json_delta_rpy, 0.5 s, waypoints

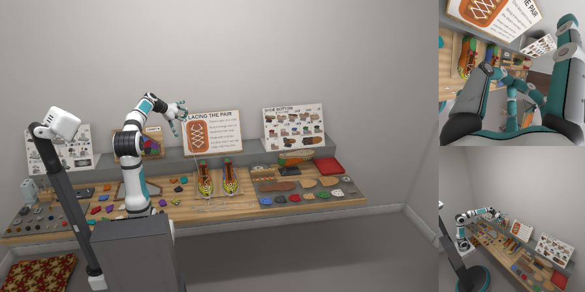R 632 -199 501, 42 -64 -64, -62 -72 31, 4, tips 0 -9 132, 101 -33 139, 7 8 132, -7 9 132, -102 -33 138. Base. Camera -833 -279 1203, 85 -6 -53, -10 -99 -5

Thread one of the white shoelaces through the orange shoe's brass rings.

{"arm": {"position": {"x": 1.3, "y": 2.6, "z": 17.3}, "grip": 0.00, "thumb": {"thumb_x": 0.0, "thumb_y": 3.5, "thumb_z": -2.5}, "index": {"index_x": -2.5, "index_y": 1.0, "index_z": 1.5}, "middle": {"middle_x": -3.1, "middle_y": -2.5, "middle_z": -2.5}, "ring": {"ring_x": 2.9, "ring_y": -3.4, "ring_z": -3.3}, "little": {"little_x": 2.7, "little_y": 1.1, "little_z": 1.6}}}
